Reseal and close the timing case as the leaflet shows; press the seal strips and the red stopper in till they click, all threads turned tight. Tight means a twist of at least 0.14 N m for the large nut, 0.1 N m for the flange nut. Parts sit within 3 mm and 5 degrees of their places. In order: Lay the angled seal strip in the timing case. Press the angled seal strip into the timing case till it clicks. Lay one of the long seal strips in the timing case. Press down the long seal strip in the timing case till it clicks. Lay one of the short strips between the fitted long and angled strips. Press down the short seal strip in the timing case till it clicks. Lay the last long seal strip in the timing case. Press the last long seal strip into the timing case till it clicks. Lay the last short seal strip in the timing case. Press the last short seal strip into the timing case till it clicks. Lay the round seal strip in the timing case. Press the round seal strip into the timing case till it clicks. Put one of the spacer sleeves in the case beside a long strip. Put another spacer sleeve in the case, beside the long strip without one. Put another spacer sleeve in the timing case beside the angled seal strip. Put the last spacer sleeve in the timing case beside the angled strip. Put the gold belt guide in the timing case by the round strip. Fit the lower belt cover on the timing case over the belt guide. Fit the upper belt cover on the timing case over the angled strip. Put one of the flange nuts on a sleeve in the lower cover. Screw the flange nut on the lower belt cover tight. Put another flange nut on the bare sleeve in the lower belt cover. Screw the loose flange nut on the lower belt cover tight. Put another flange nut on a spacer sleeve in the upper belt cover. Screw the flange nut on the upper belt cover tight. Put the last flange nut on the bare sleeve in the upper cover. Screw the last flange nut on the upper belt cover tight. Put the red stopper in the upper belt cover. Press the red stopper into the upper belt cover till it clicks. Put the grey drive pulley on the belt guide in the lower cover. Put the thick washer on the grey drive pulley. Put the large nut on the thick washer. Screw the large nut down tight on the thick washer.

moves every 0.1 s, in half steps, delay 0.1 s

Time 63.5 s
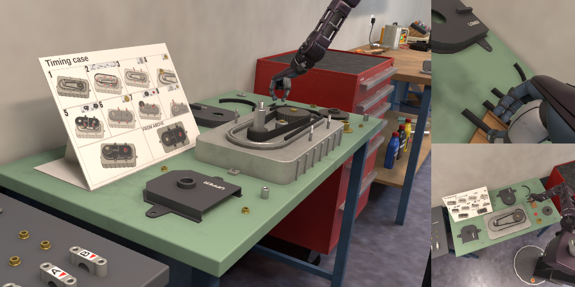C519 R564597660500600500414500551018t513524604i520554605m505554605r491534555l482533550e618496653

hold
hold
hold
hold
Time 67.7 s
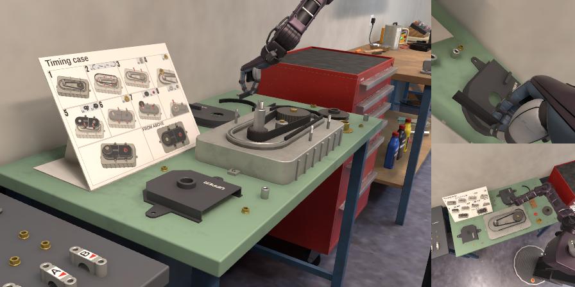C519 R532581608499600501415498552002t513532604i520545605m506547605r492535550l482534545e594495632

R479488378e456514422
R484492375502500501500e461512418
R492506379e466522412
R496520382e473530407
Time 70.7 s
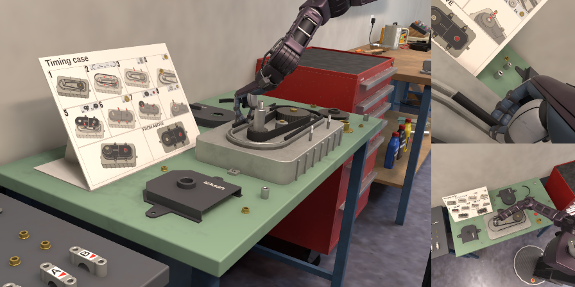C519 R528591569502600503419500559008t512528604i520549605m505550605r492535550l482534545e583508596

R503484500i500503500m500502500r500500501l500500501
R504476498499500502500r500500502l500499502
R504472498496500502500r500500503l501499502
R504478498495500503500l501499502
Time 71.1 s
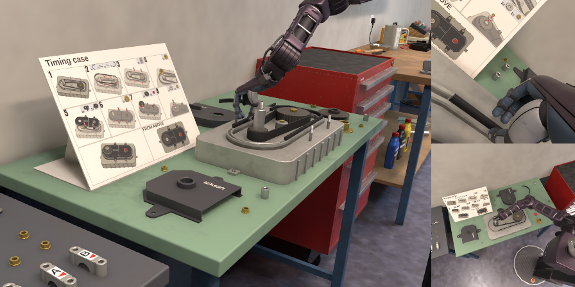C519 R528588569501600503419500559014t512526604i520552605m505553605r492535551l482533547e583507597

R504486498l501499502
Rr500500502
Rl500500501
hold
Rr500499501l500501501
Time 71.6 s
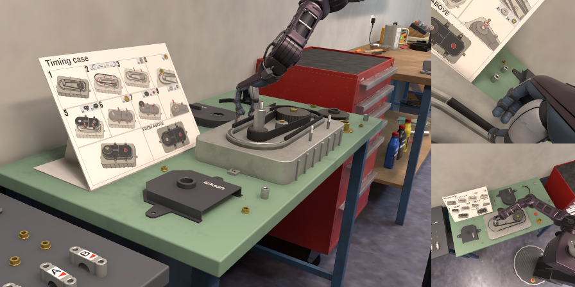C519 R528586569500600501419500559014t512526604i520552605m505553605r492535554l482532549e582505600

R503500500499500502500t500505500i500495500m500495500
R502502501
R502504501t500505500i500494500m500494500
R501508498t500505500i500494500m500494500
R503510497t500505500i500494500m500495500
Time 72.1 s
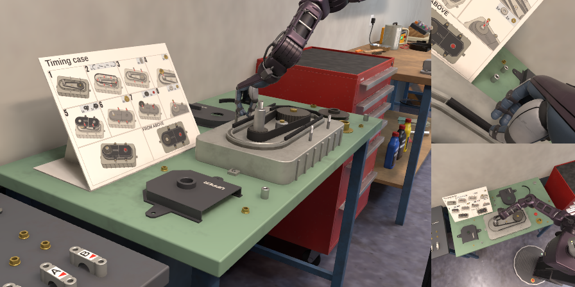C519 R528586569500600500419500559005t512531605i520547606m505548606r492534555l482533550e583505600

R503512497t500505500m500496500
R503512500t500504499i499497499m500497499
R503512500t501508497i498495498m500495498r500500498l500500499
R504516498t501507498i499496499m500497499l500500498
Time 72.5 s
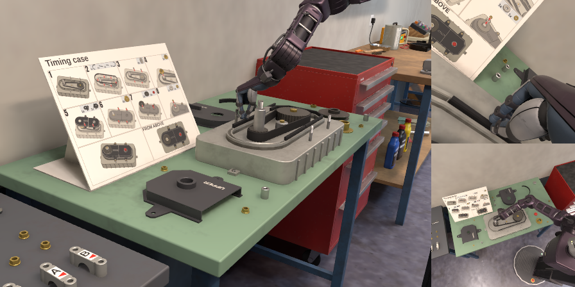C519 R528588569500600500419500559000t513535605i520542606m505542605r492534555l482533550e583507599

R505518497t501507498m500497499r500500497
R505522497t501513495i498494497m500495498l500500498e501508490
R507526495r500500498l501500498
R500500497500500500500t501515494i497493497m499494498r500500498
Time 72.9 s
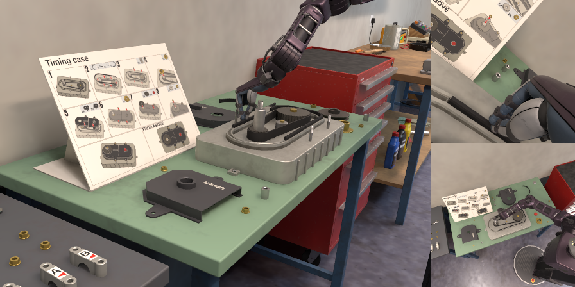C519 R528589569499600500419499559000t513536604i520541605m505541604r492534552l482533548e583507598

Rr500500498l501501498
Rr500500498l500500498
Rt502512495m500495498r500500498l500500498
Rt501507498i500496499m501498500r500501499l500501499
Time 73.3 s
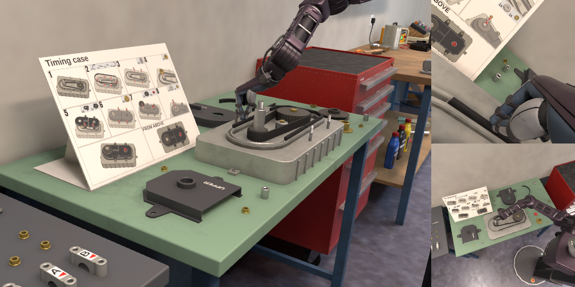C519 R527589569499600500419499559000t512537604i519541605m504540604r492534550l483534545e583507598

hold
R500498500t501507497l500500501
R503476505t500503498i499500499m500503500r500500501
R506452518t500494500i500507501m501510501r500499502
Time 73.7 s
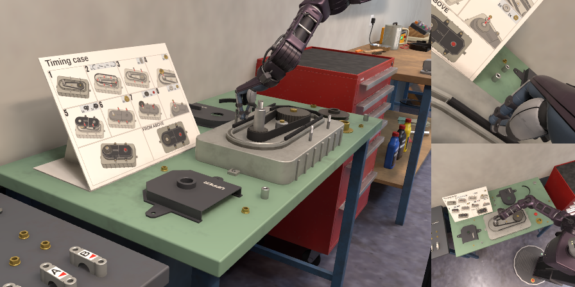C519 R527589569499600500419499559000t513536605i521541605m506540605r492534549l482534545e583507599

R516438550500498500500t499489500i501513501m501513500r500499505l500499505
R527446583t499489500i501512500m500512500
R537466606500496500500i499507499m499507500
R539484613t500497500r500500501
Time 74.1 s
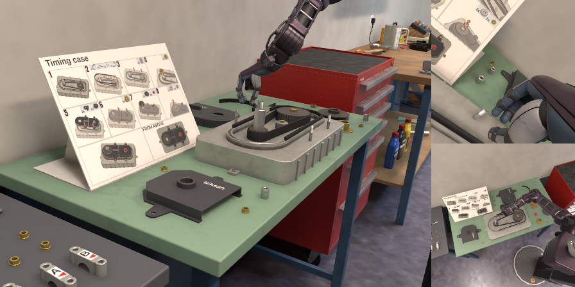C519 R530579580499600500419499558015t512526604i521553606m506553605r492533554l482533549e584500610

R537498612r500500501
R536506610501498498500e547484581
R536512613e551482576
R537516614500496500500e553486570
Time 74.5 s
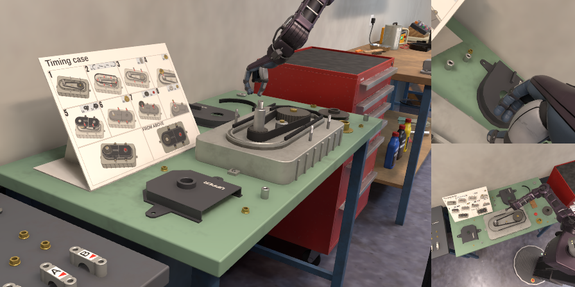C519 R537579601499600501418499557018t512524604i520555605m505555605r492533555l482533550e592497629

R537518614
R537520612500496500500
R534524612
R536528610501498498500
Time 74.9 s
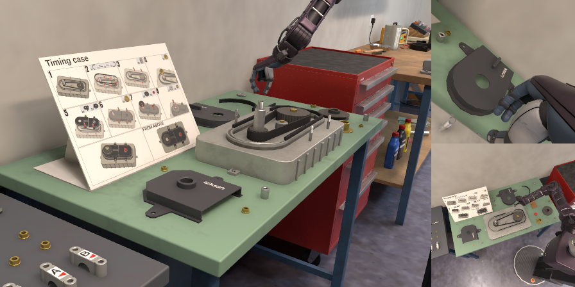C519 R543582623499600500416499555018t512524604i520555605m505555605r492533555l482533550e602494641

R536528610500498500500
R536530610500498500500
R536532610500498500500
R534536606500498500500
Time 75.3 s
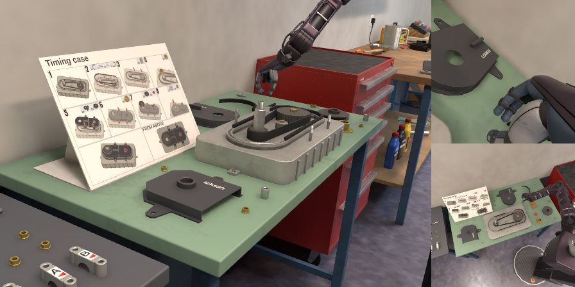C519 R550588644500600500416500554018t512524604i520555605m505555605r492533555l482533550e611494648

R534540603500498500500e513514506
R530542598500498500500
R524540577
R518536554501498498500
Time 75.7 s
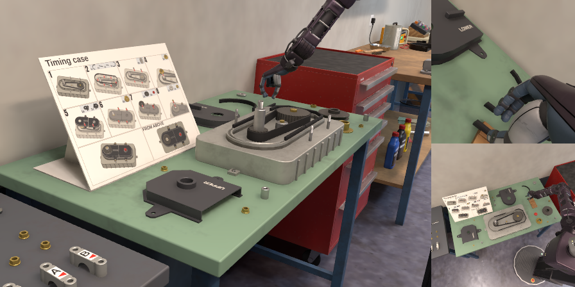C519 R555596664500600500415500552018t512524604i520555605m505555605r492533555l482533550e615497650

R509522526
R504508508
hold
hold
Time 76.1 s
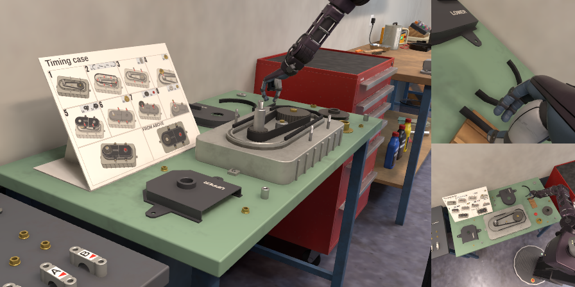C519 R557600669500600500415500552018t512524604i520555605m505555605r492533555l482533550e615501649

hold
R503514497
R503528497
R503532497
R500524497
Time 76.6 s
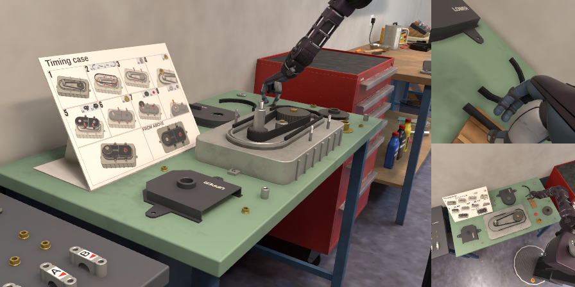C519 R557603669500600500415500552018t512524604i520555605m505555605r492533555l482533550e614503648

R500514497
hold
hold
hold
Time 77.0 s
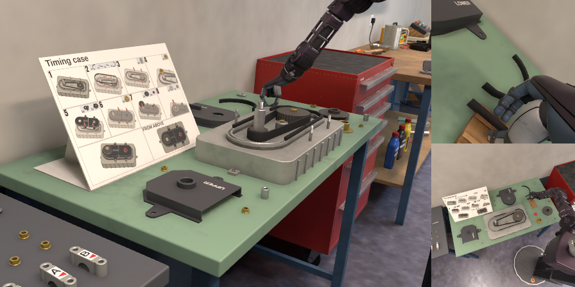C519 R557606669500600500415500552018t512524604i520555605m505555605r492533555l482533550e614507646

hold
hold
R500496497
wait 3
R501500498t500505500i500496500m500496500
R501502498
Rt500505500i500496500m500496500
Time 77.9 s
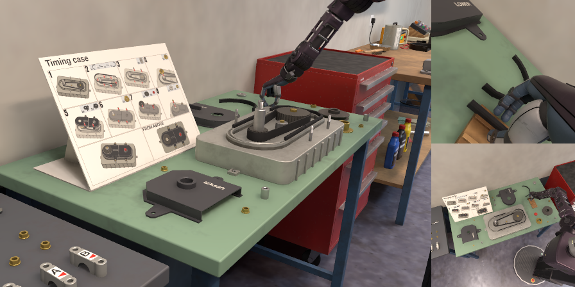C519 R557606669500600500415500552017t512525604i520554605m505554605r492533555l482533550e614507646

Rt500504500i500496500m500496500
Rt500504500i500496500m500496500
Rt500504500i500495500m500501500
Rt500505500i500495500
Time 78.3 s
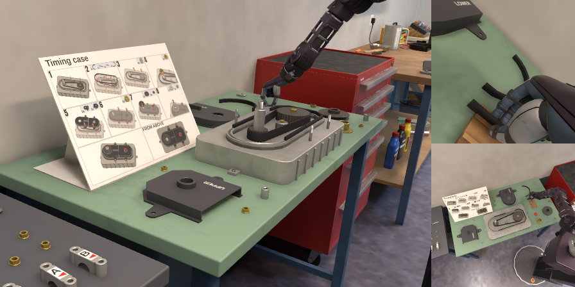C519 R557606669500600500415500552006t513531605i520549605m505550605r492533555l482533550e614507646

Rt500501500i500499500m500499500
Rt501507497i499497498m500495499l500500499
Rt501512495i498494497m500493498r500500498l501500498
Rt501514494i498492497m500492497
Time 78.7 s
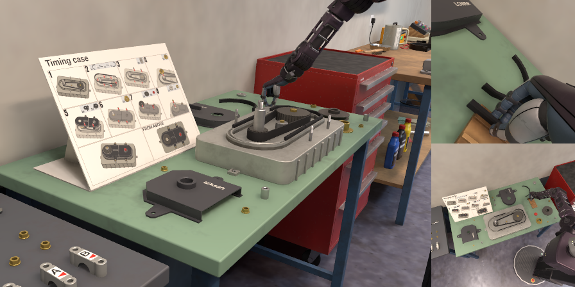C519 R557606669500600500415500552004t513532605i520548606m505550605r492533555l482533550e614507646

R496486492t501511496i499494498m499494497r500500497l501500498
R491464482500500503500t501508497i499495498m499495497l500500498
R481442461t501506498i499496498m500496498r500500498l500500498
R471434434t501505498m500498499r500500498l500500498
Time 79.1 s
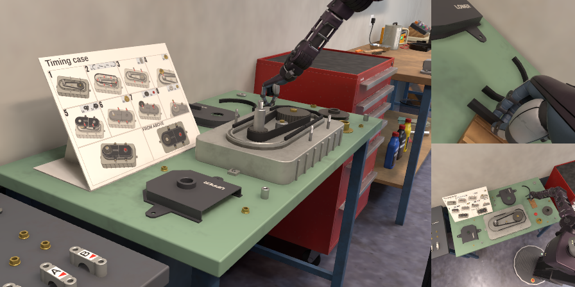C519 R556604668500600500415500552001t513534604i520547605m505548605r492533552l483533547e614505647

R464438412i500497499m500499500r500500498e480454502
R461444400t501504499l500501498
R461448394502500501500r499501499l500501499
R464454390
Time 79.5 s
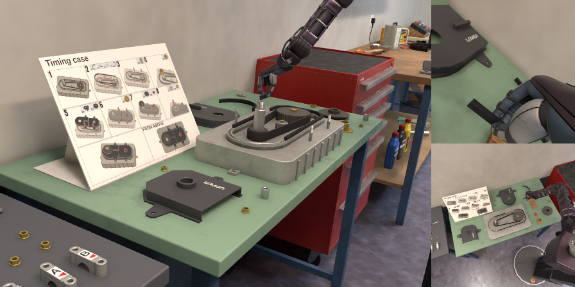C519 R550592654499600500415499552002t513534604i520547605m505549605r492533550l482533545e612495649

R470456389i499498499r500501500
R475460386r500501500
R479462384e462494471
R485468381502500501500m500499500e455496463
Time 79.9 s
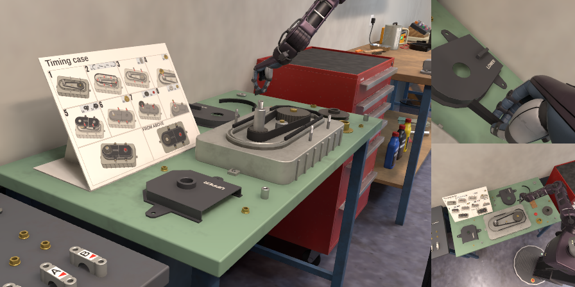C519 R544584634498600501415498552002t513533604i519547605m505549605r492534549l482534545e607493646

R489474379i500498500l500500501e455502457
R497482378e454510452
R502498382i500497499m500498499e455514447
R507516386500500503500e453528435
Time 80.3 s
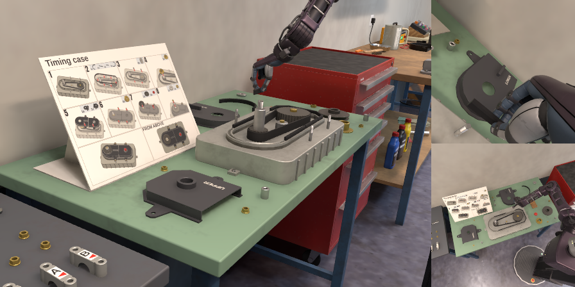C519 R542579611498600502415497552003t513534604i520548605m505549606r492535550l482534545e599494638

R509536408e463534438
R507548441
R506542474
R504526493
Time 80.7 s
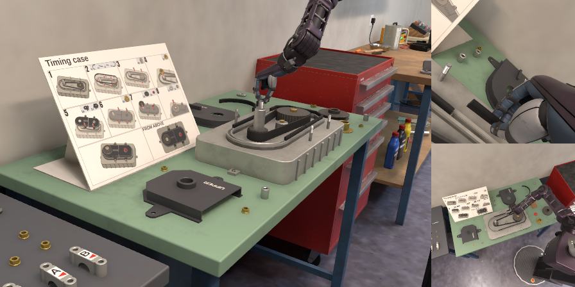C519 R542584594497600502415496552002t513534604i520547605m505549605r492535550l482534545e592499627

hold
hold
hold
R503502497503506497500
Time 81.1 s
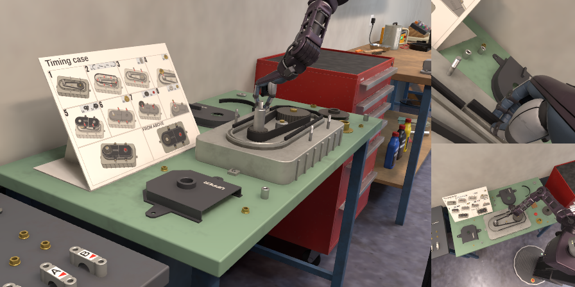C519 R543588593497600502415496552002t513534604i520547605m505549605r492535550l482534545e591502625

R503506497504510493500
R504514495504510493500
R504516498
R504512498
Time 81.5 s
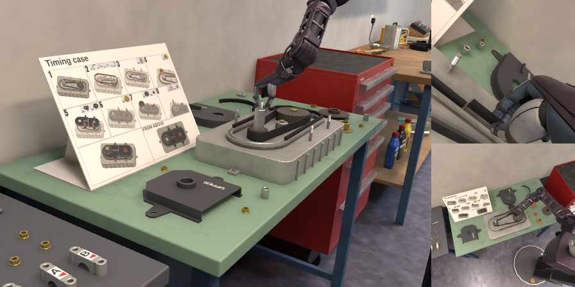C519 R543589593500600504417498556002t513534604i520547605m505549605r492535550l482534545e590502623

hold
hold
hold
R501500498t500502499i500499500m500499500
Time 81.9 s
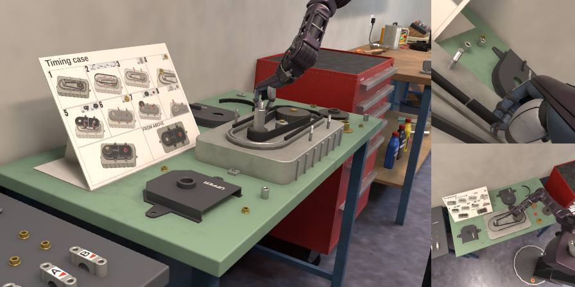C519 R543590593500600504418498557002t513534604i520547605m505549605r492535550l482534545e590504622

Rt500499500i500499500m500499500
Rt500498500i500502500m500502500
Rt500496500i500504500m500505500
R501496498i500504500
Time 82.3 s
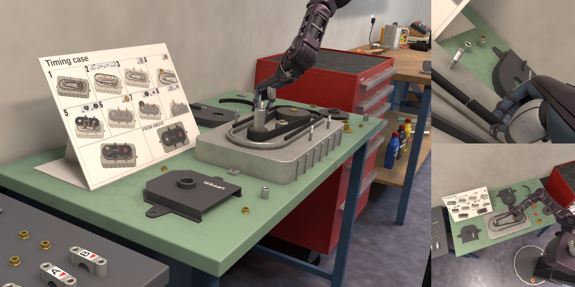C519 R543591593500600504418498557005t513532604i520548605m505550605r492535550l482534545e590504622

R501494498t500497500m500502500r500500501l500500501
R501484498499500502500t500497500r500500502l500499502
R503476500497500500500i500501500l501499502
R502474501494500501500r500500502l501499502
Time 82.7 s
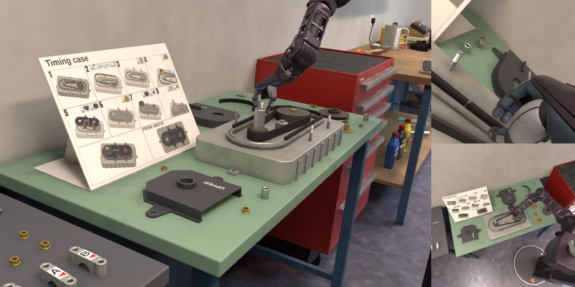C519 R543589593500600503418498557013t512528604i520552605m505553606r492535551l482533547e590503622

R502478501494500501500l501499502
Rt500499500r500500502
R501494498497500500500l500500501
Rr500500502l500500501
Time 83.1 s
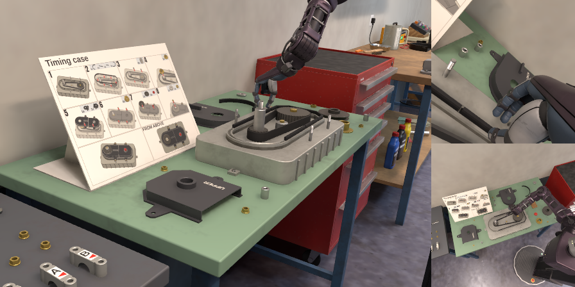C519 R543586593500600501418500557014t512526604i520552605m505553606r492534553l483532549e591501625

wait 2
R503498500
Rt500504500i500495500m500494499r500499501
R503500500
R503502500502500501500i500495500m500495500
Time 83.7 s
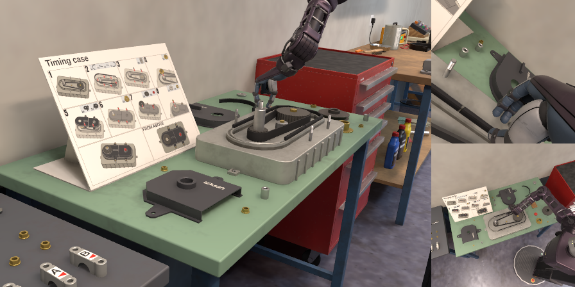C519 R543586593500600500418500557012t512527604i520551605m505552605r492534555l482532550e591501626

R503506500t500503500i500495500m500496500
R503506500t500503500i500495500m500496500
R501508498t500503500i500495500m500495500
R501510498t500504500
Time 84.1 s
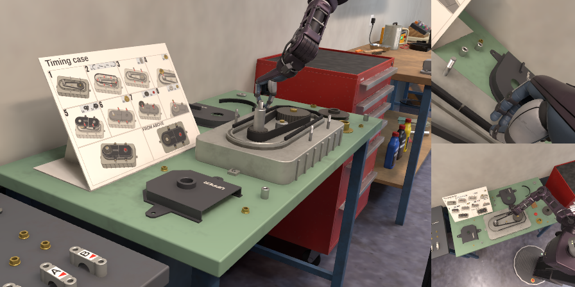C519 R543587594500600500418499557002t512531604i520545606m505545605r492533556l482532550e592501626

R503512497t500504500
R504512498t500504500e495502493
R503510500t500503499i499497499m500497499r500500499
R503514500t500504498r500500498l500501499
